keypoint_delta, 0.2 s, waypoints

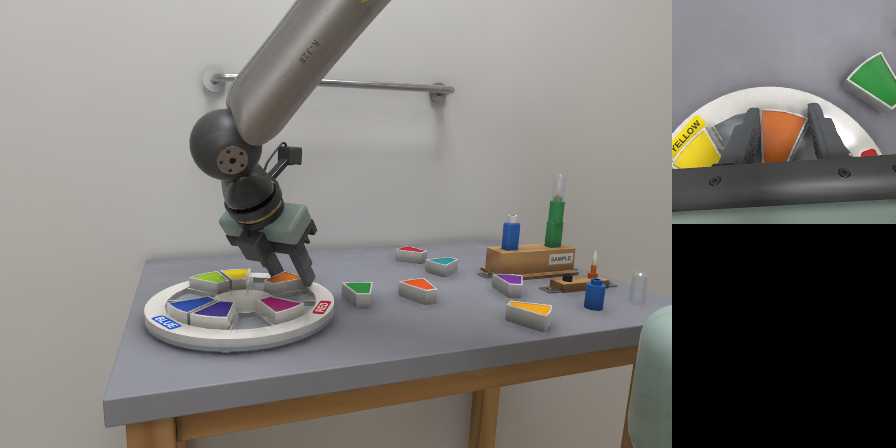R -59 193 629, 27 81 53, 89 0 -46, 42. Camera 1009, 0 19 98, 100 -2 0

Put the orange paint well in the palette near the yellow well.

R500501500484500508516500492
